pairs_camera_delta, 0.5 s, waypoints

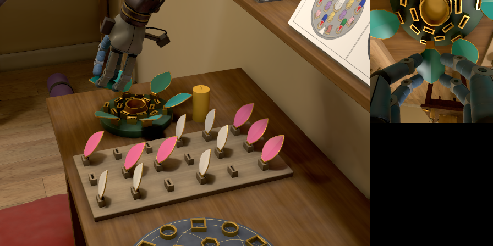R -164 -96 1237, -41 75 52, 22 63 -74, 24, tips 18 -20 147, 18 20 146, -18 20 146, -18 -21 147. Base. Camera 678, 0 -85 -52

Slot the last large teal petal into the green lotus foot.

position x=-29 y=+8 z=+35 rotation rx=-9.4 ry=+11.6 rz=+15.1 grip=-15 thumb thumb_x=+0 thumb_y=+5 thumb_z=-2 index index_x=+0 index_y=-8 index_z=-2 middle middle_x=+0 middle_y=-8 middle_z=-2 ring ring_x=+0 ring_y=+9 ring_z=-3
